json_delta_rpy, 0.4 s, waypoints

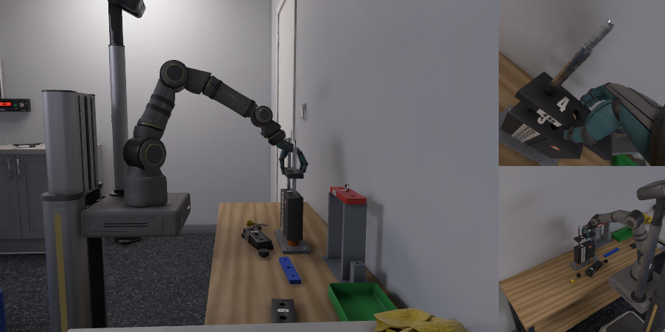R 536 111 255, 0 3 -100, 100 -9 0, 43, tips 13 12 105, 20 66 105, 5 69 105. Base. Camera 346 -1184 438, 3 99 -13, 100 -3 0

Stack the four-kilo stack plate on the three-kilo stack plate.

{"arm": {"position": {"x": -0.6, "y": -0.1, "z": 145.2}, "rotation": {"roll": 0.1, "pitch": -0.1, "yaw": -0.1}, "grip": 0.36, "thumb": {"thumb_x": 4.2, "thumb_y": 44.8, "thumb_z": -18.2}, "index": {"index_x": -1.9, "index_y": -22.8, "index_z": -5.9}, "middle": {"middle_x": -0.9, "middle_y": -25.8, "middle_z": -9.0}}, "base": {"forward": -0.1, "left": 0.0, "turn_left": 0.0}}
